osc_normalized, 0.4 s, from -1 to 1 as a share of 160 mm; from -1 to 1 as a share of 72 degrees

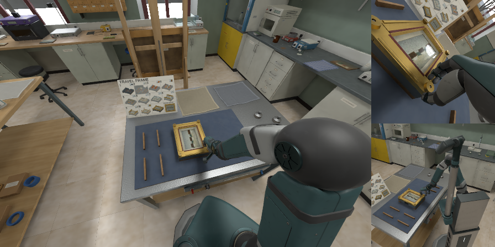R 374 315 92, 13 -5 -99, 59 80 4, 34, tips 15 22 125, 24 71 125, 6 71 125. Base. Head 36 51. Camera 2 218 776, 51 37 -78, 59 -81 0

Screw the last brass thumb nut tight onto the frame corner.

[-0.007, 0.002, 0.001, -0.105, -0.143, 0.225, 0.29, 0.000, 0.000, 0.000, 0.000, 0.000, 0.000, 0.000, 0.000, 0.000, 0.000, 0.000, 0.000, 0.000, 0.000]
